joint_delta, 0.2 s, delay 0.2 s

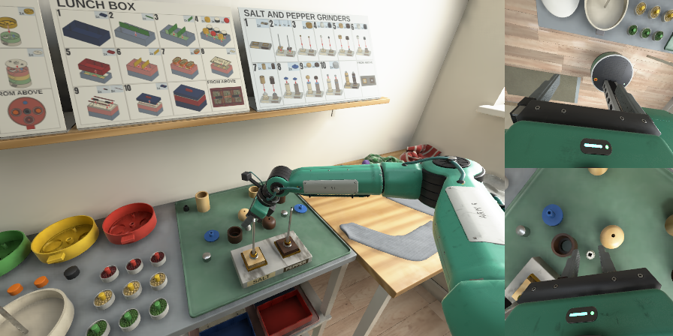R joints 92 53 -105 103 -92 48 -1, 641 -218 49, 31 38 -87, 77 -63 1, 37. L joints 139 80 -97 128 124 -116 55, 335 383 336, 0 0 -100, 0 -100 0, 110. Torso joints 601. Base. Head -22 30. Camera 138 -33 567, 80 -32 -50, -37 -93 0

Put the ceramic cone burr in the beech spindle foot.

R477497496492483476505493 B500500500 E500500
